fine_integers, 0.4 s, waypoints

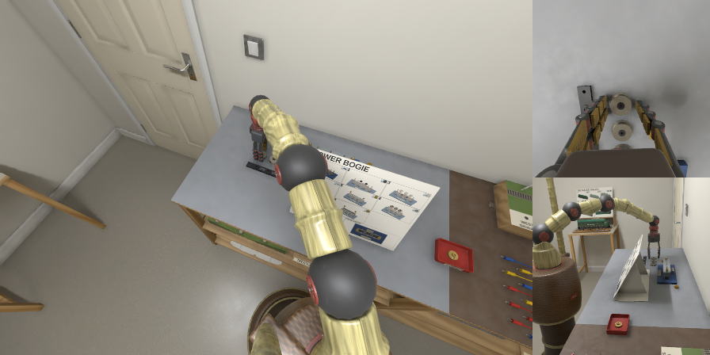R 467 681 28, -1 -1 -100, 94 33 -1, 58. Base. Camera 26 247 885, 36 33 -87, 68 -73 0
46719,68064,2764,-18200,-25600,141,5779,0,0,0

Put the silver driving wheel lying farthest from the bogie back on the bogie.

46689,67932,2419,-18205,-25626,26,3477,13,-18,0
